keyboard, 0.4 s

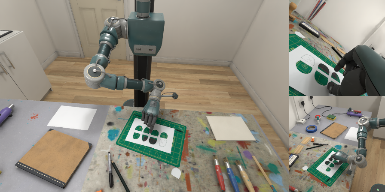R 57 596 399, -13 83 -55, -19 -56 -80, 14, tips 16 27 124, 15 69 125, 6 44 74, -10 40 66, -21 39 60. Camera 621, 3 69 73, 100 -4 0

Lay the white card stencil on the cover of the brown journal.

> a16 r1 w43 k2 j1 z5 thumb -1 -2 0
